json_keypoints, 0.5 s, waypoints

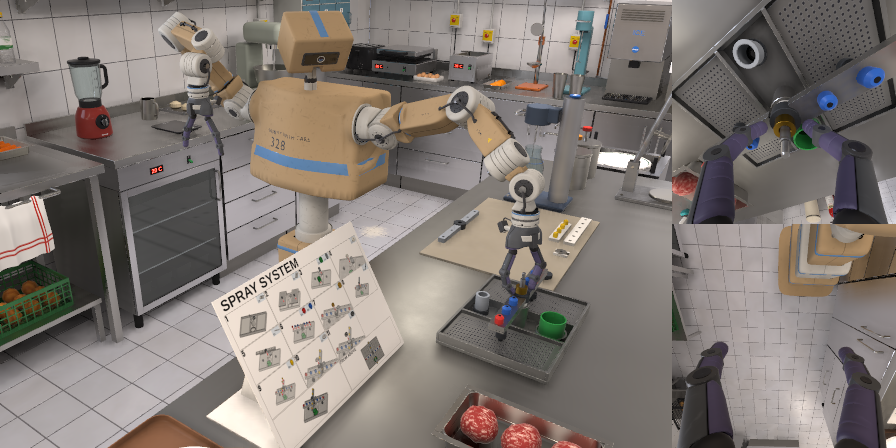R 288 -192 289, 0 0 -100, 0 100 0, 126, tips 0 -74 146, 0 74 147. L 238 769 114, 9 11 -99, -86 52 -1, 40, tips 0 30 146, 0 -27 146. Base. Camera 1444 1077 774, -76 -52 -40, -57 82 1
{"right": {"points": [288.2, -191.7, 409.3, 287.8, -264.9, 289.4, 288.0, -118.8, 289.3], "thumb": [0.0, -74.4, 146.1], "index": [0.0, 73.6, 146.7]}, "left": {"points": [227.5, 755.4, 232.6, 211.9, 784.5, 113.3, 263.6, 753.3, 114.2], "thumb": [0.0, 29.9, 146.2], "index": [0.0, -27.2, 146.5]}, "base": [0.0, 0.0, 0.000]}

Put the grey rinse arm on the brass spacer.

{"right": {"points": [288.2, -191.9, 409.3, 287.9, -265.0, 289.4, 288.0, -118.9, 289.3]}, "left": {"points": [227.7, 755.3, 242.2, 206.9, 787.5, 122.9, 268.9, 750.1, 124.0], "thumb": [0.0, 35.5, 145.5], "index": [0.0, -34.6, 146.3]}, "base": [0.2, 0.1, 0.000]}
